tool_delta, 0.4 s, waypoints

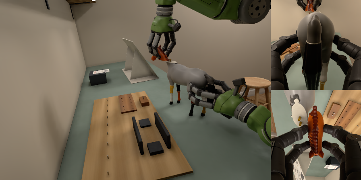R 92 128 678, -12 97 21, -88 -1 -47, 23, tips 18 -20 146, 18 19 146, -18 19 145, -18 -18 146. L 204 236 532, -48 -18 86, 87 0 49, 58, tips 19 37 146, 18 -37 147, -18 -36 146, -18 35 145. Base. Camera 359, -5 38 92, 99 12 0

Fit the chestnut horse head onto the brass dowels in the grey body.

R501494499500500500486t500520492i501470486m501469484r501531484 L499500500500499502485t500472493i502543486m501543483r501457480 B500500500
